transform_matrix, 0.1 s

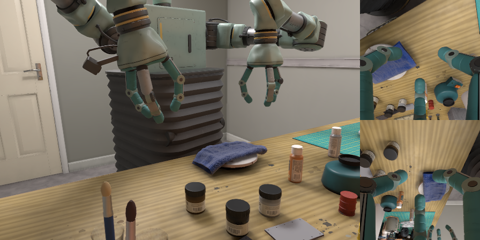R 408 -306 177, 6 25 -97, -74 67 13, 42, tips 0 -29 147, 25 15 146, -25 14 147. L 400 56 151, 0 0 -100, 17 98 0, 60, tips 0 38 147, 32 -19 147, -33 -19 146. Camera 806 -587 276, -75 62 -24, 64 76 -3
right matrix: -0.675 -0.735 0.058 0.408 -0.704 0.666 0.248 -0.306 -0.221 0.127 -0.967 0.177; gripper: 0.042; thumb: 0.000 -0.029 0.147; index: 0.025 0.015 0.146; middle: -0.025 0.014 0.147
left matrix: -0.985 0.174 0.000 0.400 0.174 0.985 0.004 0.056 0.001 0.004 -1.000 0.151; gripper: 0.060; thumb: 0.000 0.038 0.147; index: 0.032 -0.019 0.147; middle: -0.033 -0.019 0.146

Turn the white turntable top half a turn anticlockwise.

done
